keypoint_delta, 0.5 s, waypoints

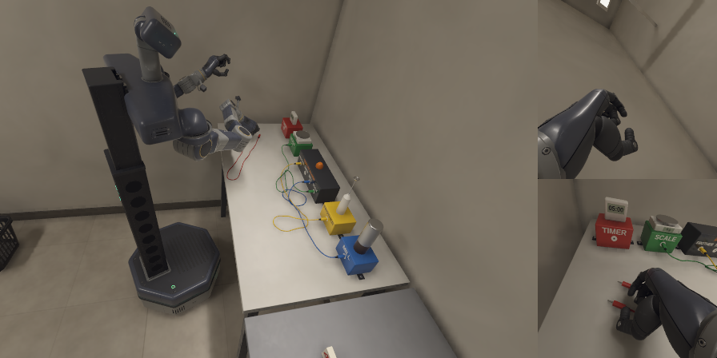R 3 839 1340, 6 90 42, 99 1 -16, 12, tips 18 28 106, 17 66 107, 7 43 74, -10 40 66, -21 39 59. L -133 488 1365, 82 17 55, -14 99 -9, 12, tips 17 -28 107, 17 -67 108, 6 -43 74, -10 -40 66, -22 -39 59. Base. Camera 872, 9 66 74, 99 -14 0

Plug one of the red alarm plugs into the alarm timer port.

R503538512508501497499500497t500500500i500500500m500500500r500500500l500500500 L500500500500496501499505500t499500500i500501499m500500500r500500500l500500500 B500500500
